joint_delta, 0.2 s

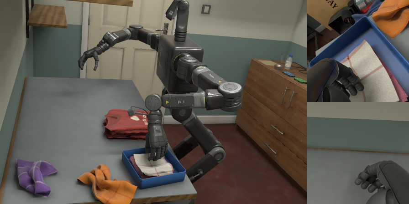R joints 88 73 -87 126 60 -46 86, 465 -197 169, 10 56 -82, 98 -17 1, 60, tips 15 9 125, 21 84 126, 4 85 125, -12 85 122, -28 87 109. L joints 92 106 -104 123 64 -90 123, 246 522 48, 5 -26 -97, 21 -94 26, 23, tips 15 -28 124, 21 -66 125, 4 -66 125, -13 -66 122, -28 -68 109. Torso joints 275. Base. Camera 586 1617 784, -26 -88 -40, -96 23 13

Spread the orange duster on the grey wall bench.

R500500500500500500500499t500500500i500500500m500500501r500500500l501501500 L506508531516503466490501t500501500i500500500m500499500r500500500l500500500 B500500500
